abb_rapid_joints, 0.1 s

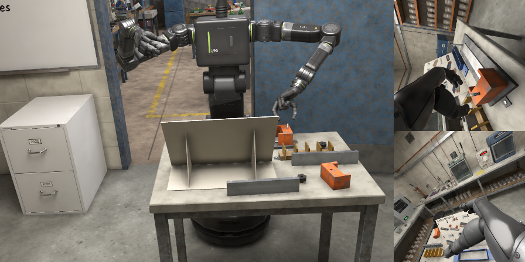R joints 63 52 -28 96 -91 59 -115, 551 -211 486, 14 91 -38, 99 -15 -1, 96, tips 15 -12 123, 21 106 124, 4 106 125, -13 107 122, -28 104 102. L joints 80 76 -108 110 106 -12 -87, 461 293 125, 66 5 -75, -9 100 -2, 50, tips 15 -14 124, 24 -79 125, 6 -80 125, -10 -40 66, -21 -39 60. Torso joints 374. Base. Camera 2041 114 765, -91 -13 -40, -11 99 -7
T_ROB_R: MoveAbsJ [63.3,52.4,-28.2,96.3,-91.4,59.2,-115.1], vmax, fine, tool0;
T_ROB_R: g_MoveTo 96.0;
T_ROB_R: Set_thumb [14.9,-12.0,123.1];
T_ROB_R: Set_index [21.1,105.6,124.2];
T_ROB_R: Set_middle [3.9,106.3,125.3];
T_ROB_R: Set_ring [-12.5,106.7,121.6];
T_ROB_R: Set_little [-28.1,104.4,102.2];
T_ROB_L: MoveAbsJ [80.2,76.2,-108.3,109.8,105.8,-12.3,-87.0], vmax, fine, tool0;
T_ROB_L: g_MoveTo 50.3;
T_ROB_L: Set_thumb [15.4,-13.9,123.9];
T_ROB_L: Set_index [23.7,-79.0,125.2];
T_ROB_L: Set_middle [6.4,-79.6,125.3];
T_ROB_L: Set_ring [-9.8,-40.0,66.2];
T_ROB_L: Set_little [-21.2,-38.9,59.7];
Set_torso [374.3];
Set_base [0.0,0.0,0.0];

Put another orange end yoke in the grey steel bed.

T_ROB_R: MoveAbsJ [63.5,52.2,-28.4,96.3,-91.8,59.3,-114.9], vmax, fine, tool0;
T_ROB_L: MoveAbsJ [79.5,76.2,-107.7,109.4,107.5,-12.4,-88.8], vmax, fine, tool0;
T_ROB_L: Set_thumb [15.1,-13.5,124.2];
T_ROB_L: Set_index [24.1,-79.6,125.2];
T_ROB_L: Set_middle [6.9,-80.1,125.2];
T_ROB_L: Set_ring [-9.9,-40.1,66.2];
T_ROB_L: Set_little [-21.3,-39.3,59.3];
Set_base [1.9,9.0,-0.4];
